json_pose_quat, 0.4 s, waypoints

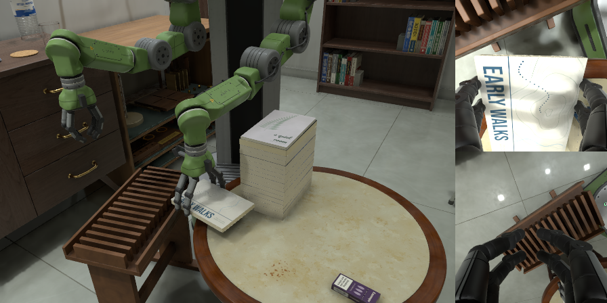R 477 -410 676, 0 0 -100, -75 67 0, 15, tips 18 -16 146, 18 16 146, -18 15 147, -18 -15 147. L 531 -68 519, -2 1 -100, -85 53 3, 126, tips 18 73 146, 18 -73 146, -18 -73 146, -18 73 146. Base. Camera 1378 157 1150, -86 -15 -49, -15 99 -4
{"right": {"position": [0.477, -0.410, 0.676], "rotation": [0.000, -0.408, 0.913, 0.002], "gripper": 0.015, "thumb": [0.018, -0.016, 0.146], "index": [0.018, 0.016, 0.146], "middle": [-0.018, 0.015, 0.147], "ring": [-0.018, -0.015, 0.147]}, "left": {"position": [0.531, -0.068, 0.519], "rotation": [0.007, 0.483, -0.876, -0.010], "gripper": 0.126, "thumb": [0.018, 0.073, 0.146], "index": [0.018, -0.073, 0.146], "middle": [-0.018, -0.073, 0.146], "ring": [-0.018, 0.073, 0.146]}, "base": [0.000, 0.000, 0.000]}

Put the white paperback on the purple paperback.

{"right": {"position": [0.477, -0.409, 0.712], "gripper": 0.016, "index": [0.018, 0.016, 0.147], "ring": [-0.018, -0.016, 0.147]}, "left": {"position": [0.531, -0.067, 0.561], "rotation": [0.008, 0.483, -0.876, -0.013], "gripper": 0.116, "thumb": [0.018, 0.049, 0.151], "index": [0.018, -0.034, 0.151], "middle": [-0.018, -0.031, 0.152], "ring": [-0.018, 0.026, 0.150]}}
